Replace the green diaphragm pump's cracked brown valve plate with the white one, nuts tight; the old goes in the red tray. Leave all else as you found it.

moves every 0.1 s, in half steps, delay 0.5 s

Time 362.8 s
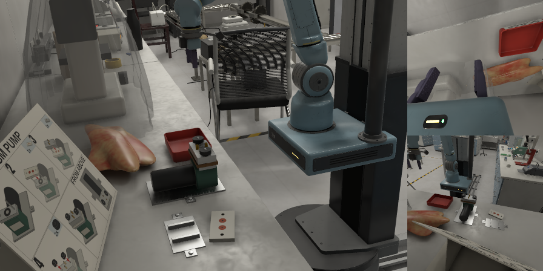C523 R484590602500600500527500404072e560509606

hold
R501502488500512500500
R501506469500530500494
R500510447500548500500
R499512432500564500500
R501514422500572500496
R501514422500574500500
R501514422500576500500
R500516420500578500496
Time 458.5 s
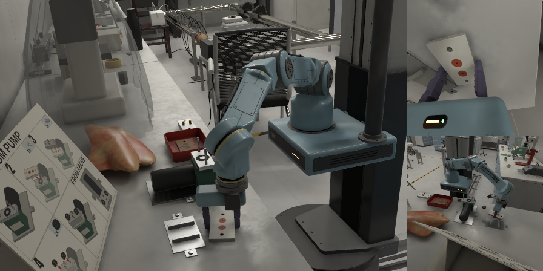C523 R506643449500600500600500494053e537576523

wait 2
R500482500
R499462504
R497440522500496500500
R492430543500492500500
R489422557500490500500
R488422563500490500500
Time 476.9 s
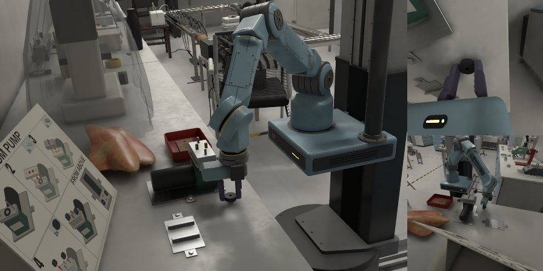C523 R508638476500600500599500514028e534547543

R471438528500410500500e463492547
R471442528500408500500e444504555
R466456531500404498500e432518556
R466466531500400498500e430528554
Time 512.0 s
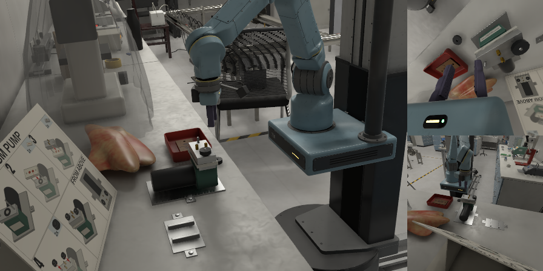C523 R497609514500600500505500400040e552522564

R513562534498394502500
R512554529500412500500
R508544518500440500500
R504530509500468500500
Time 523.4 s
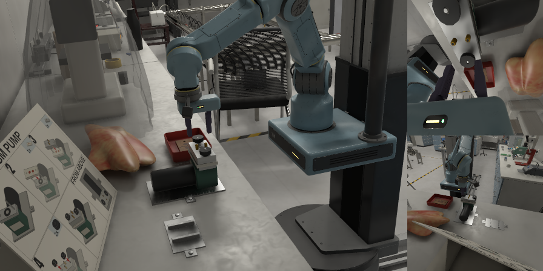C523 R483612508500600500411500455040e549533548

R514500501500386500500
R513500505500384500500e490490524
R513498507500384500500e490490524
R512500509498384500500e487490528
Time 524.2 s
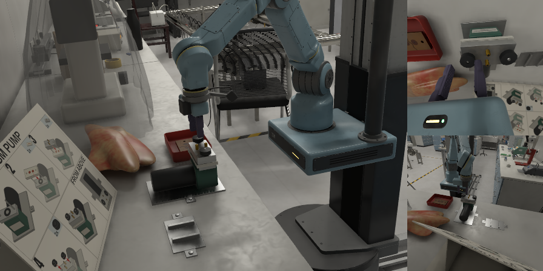C523 R489612507500600500569500428040e543528560

R499500514498394500500
R495500513498394500500
R491500514498394500500
R489502512500396500500
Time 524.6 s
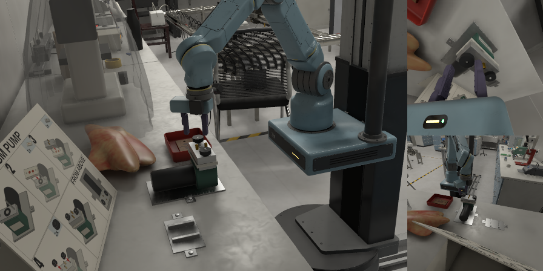C523 R490612509500600500600500493040e539526566

R486504509500396500500
R485508505500394500500
R483518502498392500500
R484522500498402500500
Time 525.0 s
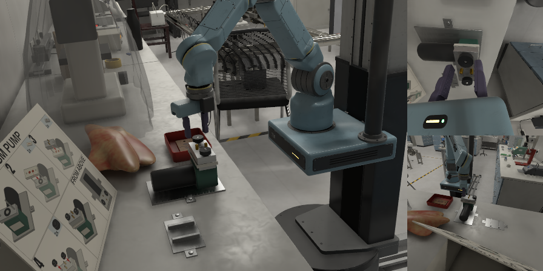C523 R490611513500600500574500567040e535526572

R490514500500440500500
R496504499
hold
hold
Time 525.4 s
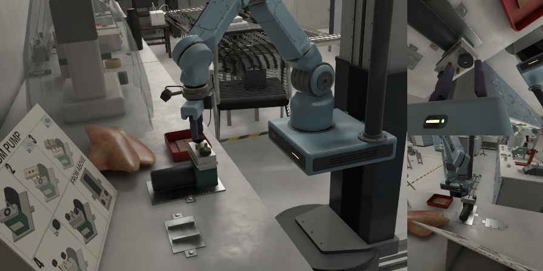C523 R487613514500600500503500600040e528528576

R503502497
R502504492500500500460
hold
R500500498
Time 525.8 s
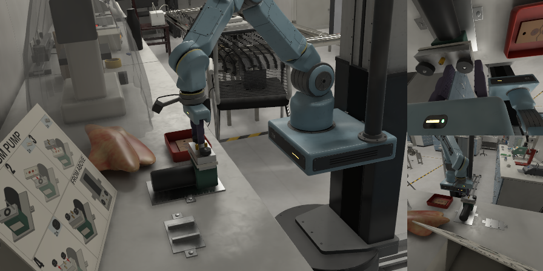C523 R485616514500600500467500594040e525530577

hold
hold
hold
R502500500500506500500
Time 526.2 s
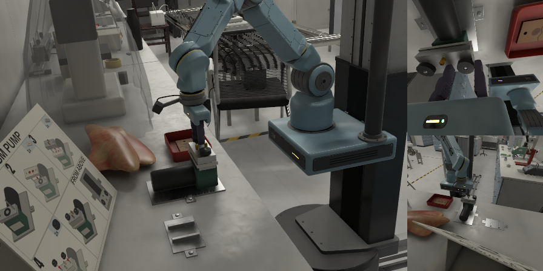C523 R485616513500600500467500594035e525531576

R506500501500544500500
R512500503500586500500
R515500499500604500500
R513500497500606500500
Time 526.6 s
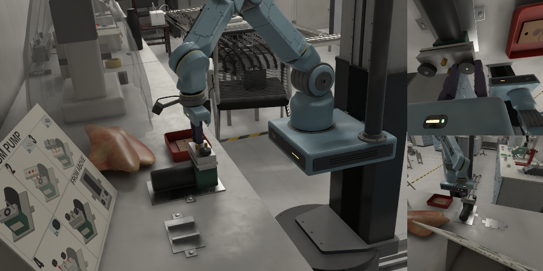C523 R485616513500600500467500594028e525531576

R512500494500608500500e532490475
R512500492500608500500
R509500490500608500500
R507500487500606500500
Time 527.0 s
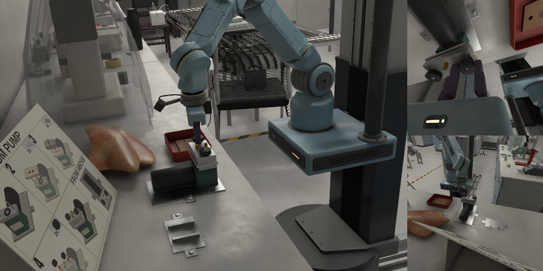C523 R487616513500600500519500598028e529529573

R505498487500608500500
R501498486500610500500
R497498485502612500500
R495498487502614498500
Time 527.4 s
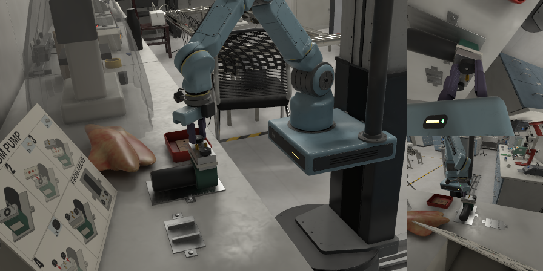C523 R489616512500600500579500561028e535527568

R492498488500612500500
R490498490500612500500
R488498491500612500500
R485498495500612500500e518514465
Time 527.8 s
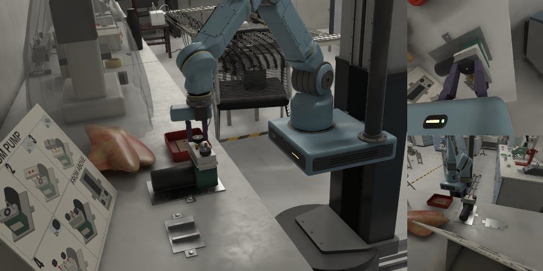C523 R490616509500600500599500483028e540528562

R484498496502614498500
R484498500502614498500
R485498503502614500500
R486498507502614500500
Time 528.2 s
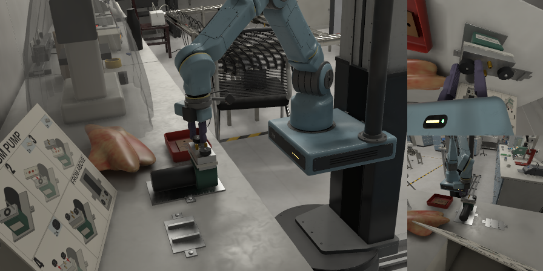C523 R488616507500600500552500415028e543530556

R488498509502612500500
R489498512502612498500
R491500512502614498500
R495500515502614498500
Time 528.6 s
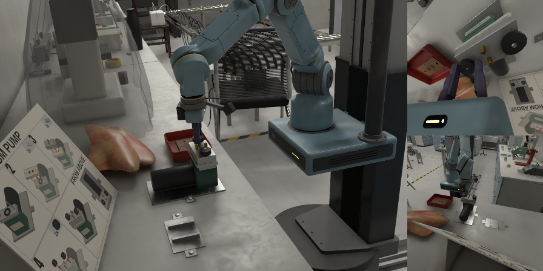C523 R485616506500600500469500405028e547533549

R499500514502612498500
R501500515502614498500e526522465
R505500513500614498500e529524463
R507500514500614498500e528526465
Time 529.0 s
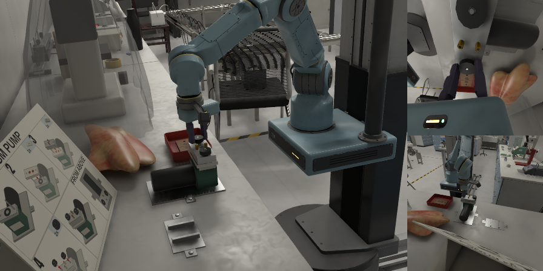C523 R483616509500600499404500471028e551535544

R510500510500614498500
R510500509500614498500
R513500505500614498500
R514500503500612498500
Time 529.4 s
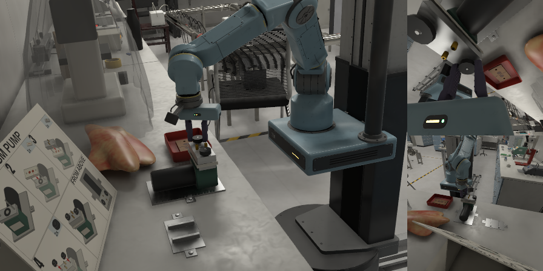C523 R483616512499600500415500553028e557540537

R510498500500582498500
R504498499500538498500
hold
hold
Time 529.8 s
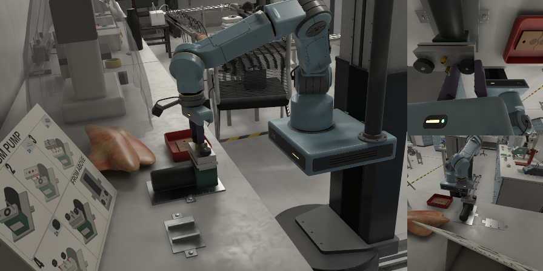C523 R486616513500600500484500599028e564546529

R500498500500498500512
hold
hold
hold
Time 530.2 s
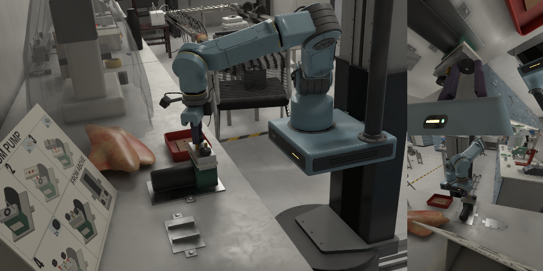C523 R487616513500600500522500598028e567551525

R498498500500496500500
R497490503500476500500e497494505
R494480507500450500500e492478517
R488480506500420500500e478462532
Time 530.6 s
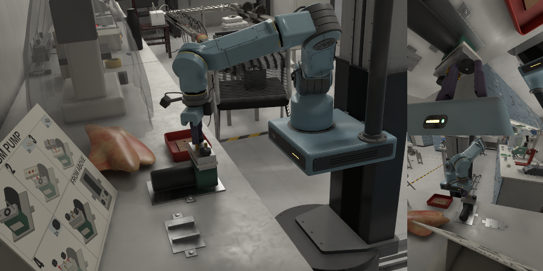C523 R487616514500600500522500598040e567551525

R484486500498396500500e468456542
R483492492498384500500
R486496489498384500500
R491500486500384502500
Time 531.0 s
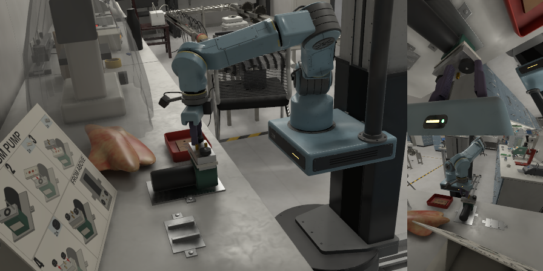C523 R487614514500600500509500600040e566548527

R493500484500384502500
R498500483498382500500
R500500484498384500500
R505498485500386500500
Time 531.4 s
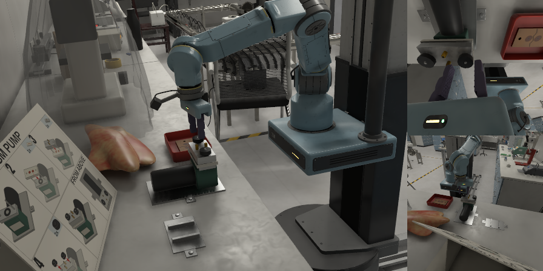C523 R483612513500600500436500577040e559540536

R509498486500382500500
R509500490498384500500
R510500490498386500500
R514500493500384502500
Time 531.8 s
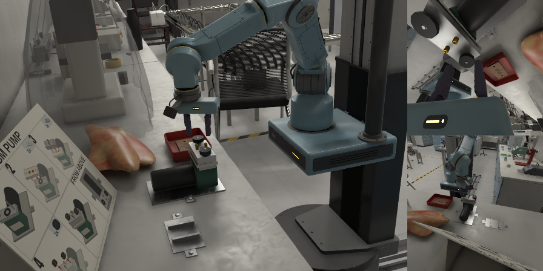C523 R482612510500600500401500489040e552535543

R515498495500384502500
R515500499500384500500e488490524
R514500503500382500500e488490524
R513500505500384500500e488488526
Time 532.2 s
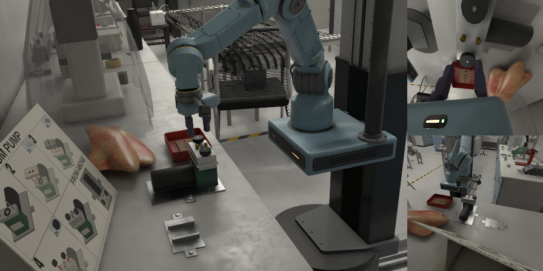C523 R484612507500600500445500416040e548532549

R511500507498386500500
R510500509498386500500
R510500510500388500500
R508500512500388500500
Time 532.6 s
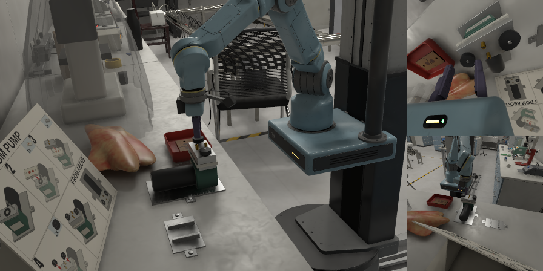C523 R487612507500600500530500405040e545529555

R505500515500390500500
R500498516498392500500
R499500514498394500500
R495502515498394500500
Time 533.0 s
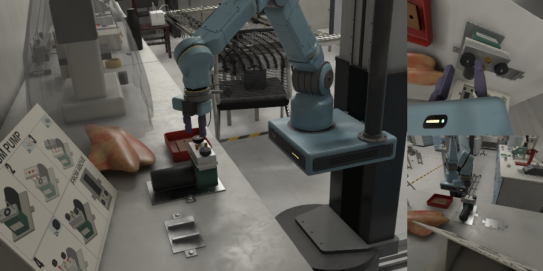C523 R489612508500600500587500451040e542527562

R493500513500394500500
R489500512500394502500
R486504509498394500500
R484510507498394500500
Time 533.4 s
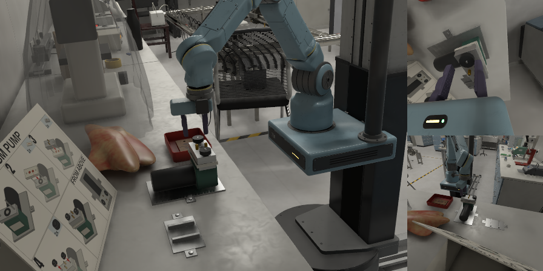C523 R490612511501600500595499531040e538526568

R481520502500392500500e469516509
R484522500500404500500
R490514498500444500500
hold
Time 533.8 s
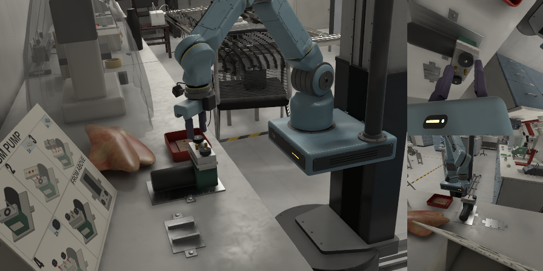C523 R488612514500600500535500594040e532526573

hold
hold
R500502498
R503504495500500498460
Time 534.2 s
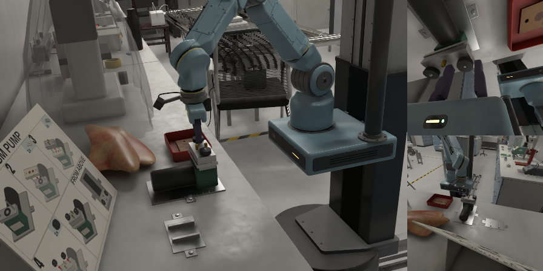C523 R485616514500600500473500596040e527530575

hold
R500500498
hold
hold
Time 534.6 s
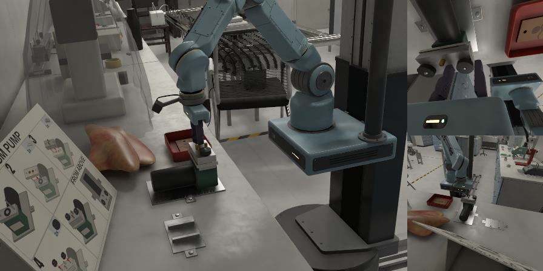C523 R485616514500600500470500595040e527530575

hold
R500500500500508500500
R506500501500546502500
R510500502500588502500
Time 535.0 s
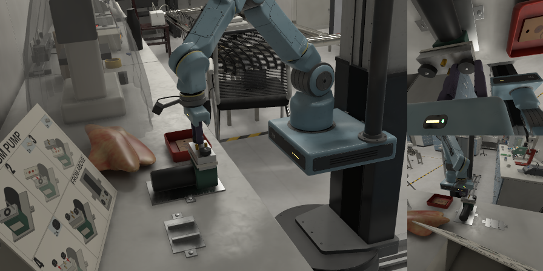C523 R485616513501600500470500595028e526530574

R513500499500606500500
R513500497500610500500
R512500494502608500500
R510498492502608500500
